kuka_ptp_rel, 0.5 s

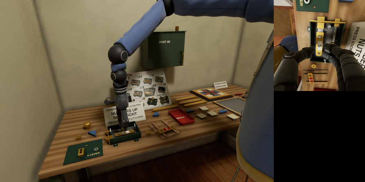R joints 104 12 -126 108 -54 6 -146, 647 36 79, -5 2 -100, 86 -51 -5, 22, tips 0 -25 177, 15 20 178, -15 19 178. Torso joints 723. Base. Camera 160 427 484, 66 -68 -34, -73 -68 -5

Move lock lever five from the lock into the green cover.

PTP_REL {A1 -1.30, A2 0.15, A3 -0.47, A4 -0.72, A5 0.77, A6 -0.63, A7 -0.82}
GRIP(17.0)
SET_thumb({thumb_x 0.0, thumb_y 5.8, thumb_z -0.4})
SET_index({index_x 0.0, index_y -1.3, index_z -0.4})
SET_middle({middle_x 0.0, middle_y -0.1, middle_z -0.4})
